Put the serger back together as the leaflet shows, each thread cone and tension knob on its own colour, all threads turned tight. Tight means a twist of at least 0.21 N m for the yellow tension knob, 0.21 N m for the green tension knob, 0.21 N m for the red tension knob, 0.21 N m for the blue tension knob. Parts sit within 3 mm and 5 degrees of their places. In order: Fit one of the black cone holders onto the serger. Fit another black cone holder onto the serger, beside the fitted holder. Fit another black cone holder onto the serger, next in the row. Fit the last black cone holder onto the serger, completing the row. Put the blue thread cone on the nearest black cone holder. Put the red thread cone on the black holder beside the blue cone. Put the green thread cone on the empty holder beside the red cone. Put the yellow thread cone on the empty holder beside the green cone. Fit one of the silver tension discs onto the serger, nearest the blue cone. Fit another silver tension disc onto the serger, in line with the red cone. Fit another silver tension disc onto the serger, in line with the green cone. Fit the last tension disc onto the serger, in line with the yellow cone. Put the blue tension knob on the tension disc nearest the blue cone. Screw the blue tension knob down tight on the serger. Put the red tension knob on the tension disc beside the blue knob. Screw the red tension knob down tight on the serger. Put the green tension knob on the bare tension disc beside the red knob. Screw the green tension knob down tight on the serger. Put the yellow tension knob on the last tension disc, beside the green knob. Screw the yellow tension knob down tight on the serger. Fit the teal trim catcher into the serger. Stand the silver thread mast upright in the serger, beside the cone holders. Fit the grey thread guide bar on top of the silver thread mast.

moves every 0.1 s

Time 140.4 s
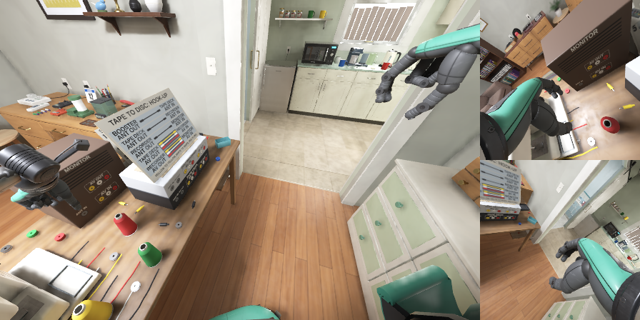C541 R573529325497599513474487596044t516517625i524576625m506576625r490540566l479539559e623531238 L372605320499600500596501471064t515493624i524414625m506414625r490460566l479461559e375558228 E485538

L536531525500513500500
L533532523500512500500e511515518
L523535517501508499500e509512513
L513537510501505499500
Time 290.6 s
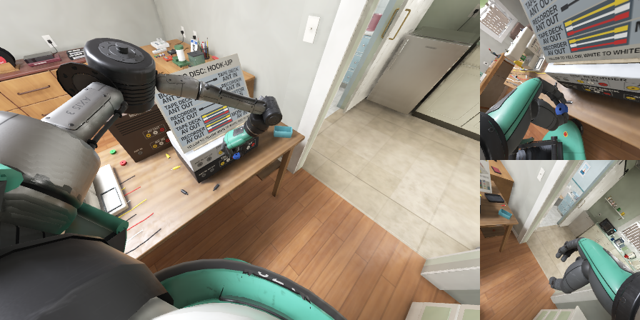C551 R615526265505599512534487593044t516517625i524576625m506576625r490540566l479539559e609527167 L491614351500600500600500493020t515473624i524441625m506435625r490457556l478458551e448531324 E520548

B456543475
B457542475
B458542476
B458541477
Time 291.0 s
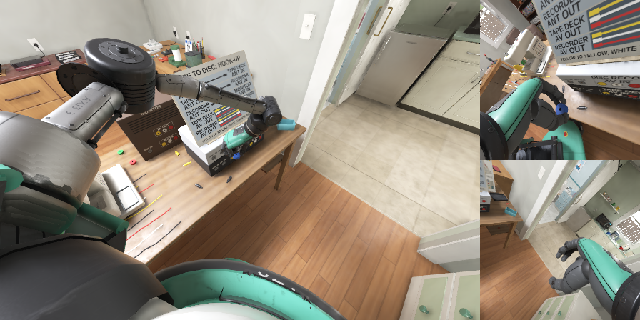C551 R615526265505599513534487593044t516517625i524576625m506576625r490540566l479539559e609528168 L491614351500600500600500493020t515473624i524441625m506435625r490457556l478458551e448531324 E520548

B459540477
B460539477
B461538478
B462537479
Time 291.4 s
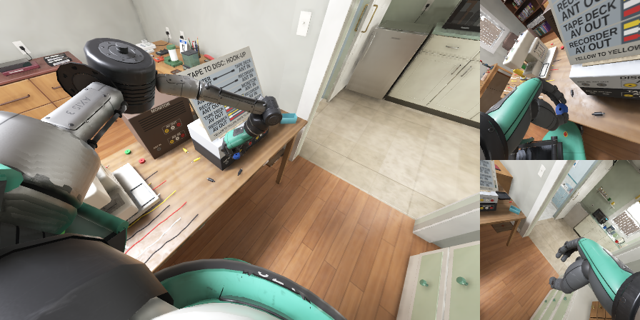C551 R615526265505599513534487593044t516517625i524576625m506576625r490540566l479539559e609528167 L491614351500600500600500493020t515473624i524441625m506435625r490457556l478458551e447531324 E520548

B464535480
B466533481
B468531482
B471529483
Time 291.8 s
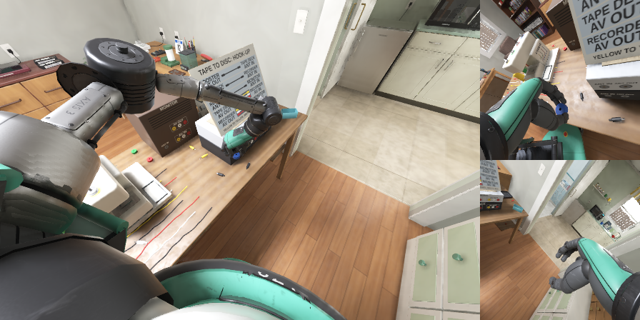C551 R615526265505599513534487593044t516517625i524576625m506576625r490540566l479539559e608528167 L491614351500600500600500493020t515473624i524441625m506435625r490457556l478458551e447531324 E520548

Lt500488497i500503499m500508496 B473527484
B475524486
B477522488
B480519489
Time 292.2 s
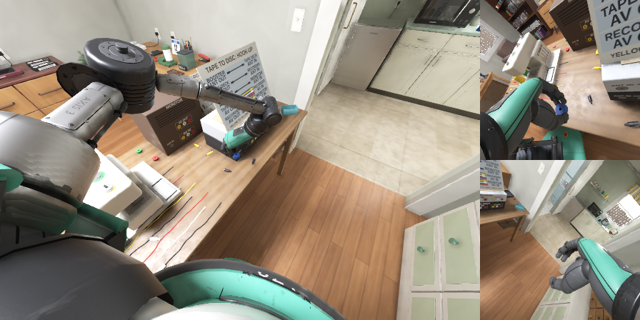C551 R615526265505599513534487593044t516517625i524576625m506576625r490540566l479539559e608528166 L491614351500600500600500493020t515473624i524441625m506436625r490457556l478458551e447531324 E520548

B483516490
B486513492
B489511494
B492508495
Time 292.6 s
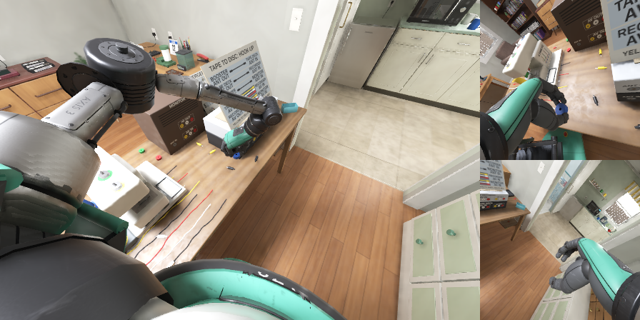C551 R615526265505599513534487593044t516517625i524576625m506576625r490540566l479539559e606528165 L491614351500600500600500493020t515473624i524441625m506436625r490457556l478458551e446531323 E520548

B495505497
hold
hold
hold
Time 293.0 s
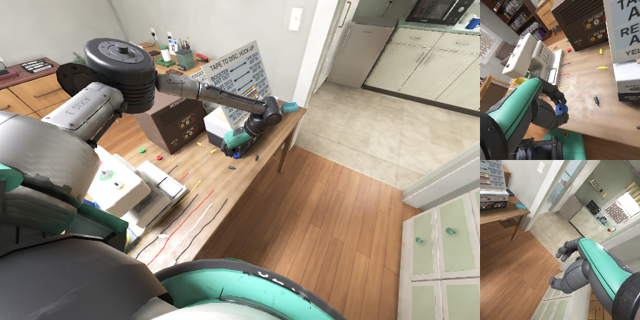C551 R615526265505599513534487593044t516517625i524576625m506576625r490540566l479539559e606528165 L491614351500600500600500493020t515473624i524441625m506436625r490457556l478458551e446531323 E520548

hold
hold
hold
L492495499
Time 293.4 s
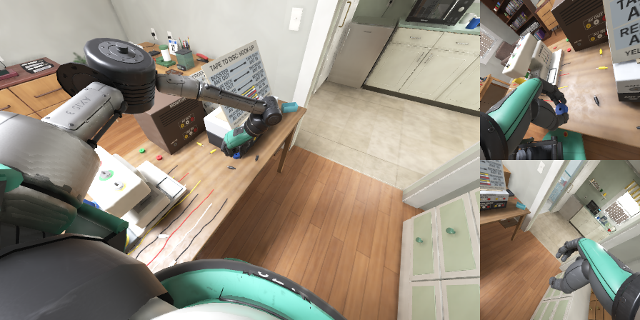C551 R615526265505599512534487593044t516517625i524576625m506576625r490540566l479539559e606528165 L491614351500600500600500493020t515473624i524441625m506436625r490457556l478458551e446531323 E520548

L484490498
L471483498500499500500
L461479497
L454476496500499500500t500487497m500508497
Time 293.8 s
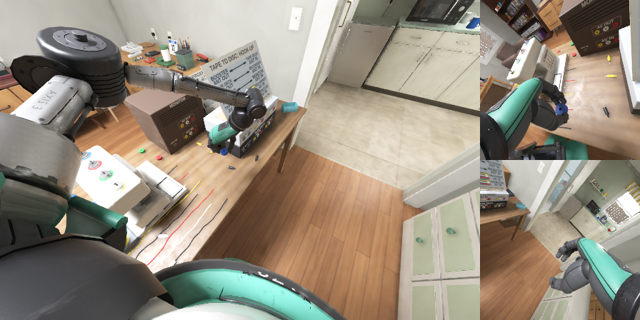C551 R615526265504599512534487593044t516517625i524576625m506576625r490540566l479539559e606528165 L478607350501600500600499494020t515473624i524441625m506436625r490457556l478458551e433527322 E520548

L451476495500498501500t501485496i499504499m500509497e454485487
L448481495t501484496i499505499e454487484
L447487495499499501500t501483495i499506498m500510496
L446493495499498501500
